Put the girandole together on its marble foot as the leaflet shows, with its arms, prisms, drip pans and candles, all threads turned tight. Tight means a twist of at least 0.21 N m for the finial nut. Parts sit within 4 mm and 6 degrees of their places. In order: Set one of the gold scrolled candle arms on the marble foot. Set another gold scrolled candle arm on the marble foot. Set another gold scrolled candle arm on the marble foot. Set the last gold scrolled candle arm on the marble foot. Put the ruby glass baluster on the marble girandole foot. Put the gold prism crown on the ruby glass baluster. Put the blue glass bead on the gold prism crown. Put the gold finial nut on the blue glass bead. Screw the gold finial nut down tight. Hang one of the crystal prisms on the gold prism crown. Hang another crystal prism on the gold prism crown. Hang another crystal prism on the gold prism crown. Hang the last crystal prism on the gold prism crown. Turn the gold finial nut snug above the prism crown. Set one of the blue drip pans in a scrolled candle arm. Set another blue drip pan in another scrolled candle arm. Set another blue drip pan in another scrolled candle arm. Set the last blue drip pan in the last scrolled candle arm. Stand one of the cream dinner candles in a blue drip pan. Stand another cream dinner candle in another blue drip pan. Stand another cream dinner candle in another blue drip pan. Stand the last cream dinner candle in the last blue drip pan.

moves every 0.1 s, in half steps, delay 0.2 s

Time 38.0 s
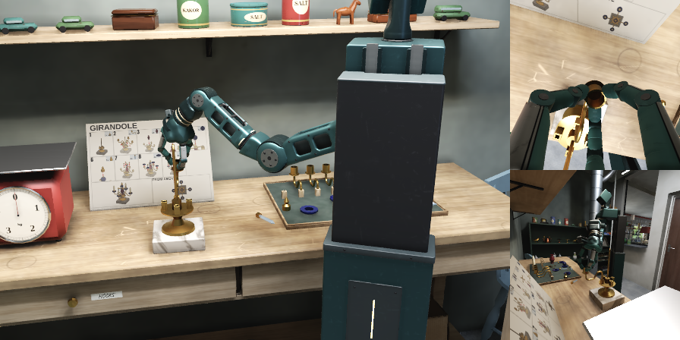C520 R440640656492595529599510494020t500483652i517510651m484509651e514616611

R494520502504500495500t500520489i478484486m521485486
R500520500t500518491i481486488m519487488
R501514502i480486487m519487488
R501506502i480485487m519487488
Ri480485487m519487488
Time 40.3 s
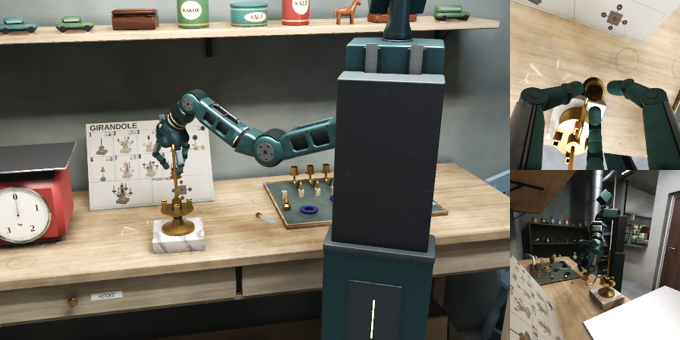C520 R438640656497595531600505495036t500474652i524514653m477513652e512614610

R541424571537478480500
R546440590544472473500
R547452594546470469500
R545460592545470467500
R542464587544470465500
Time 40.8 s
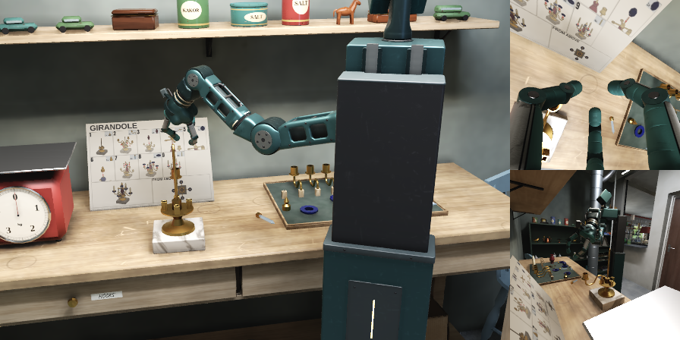C520 R449619675505579561598484514039t500472652i524514652m476514652e512606615

R539466582541468465500
R538468578540468463500
R535470573539470462500
R531470568538470460500
R530470562536468457500
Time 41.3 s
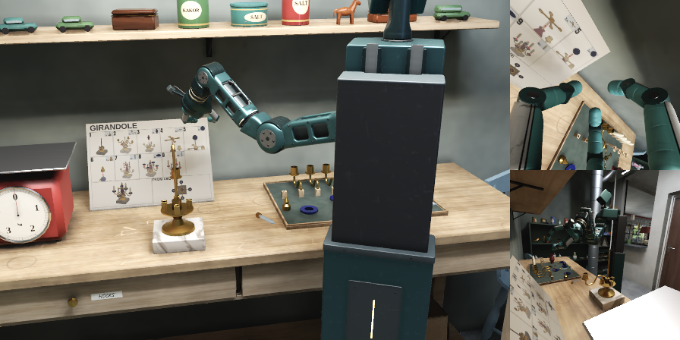C520 R459610698505549587580446526039t500472652i524514652m476514652e516608621

R528474556533468456500
R526478553532468454500
R525482548529468454500
R523486545528468452500
R522490540525470452500
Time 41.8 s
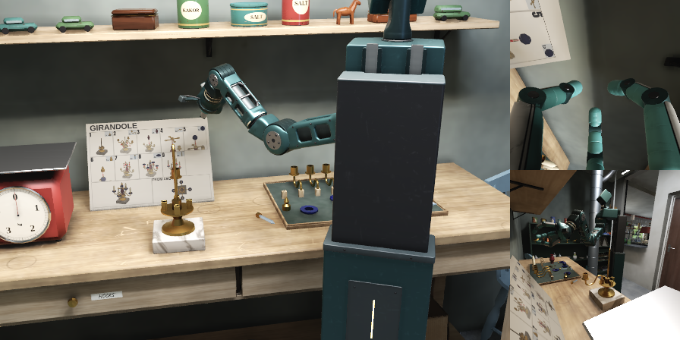C520 R466603712494524597547415524039t500472652i524514652m476514652e520610625

R521496534522470451500
R521500532521468449500
R522506529519468449500
R525512526516470448500
R525520522515470447500
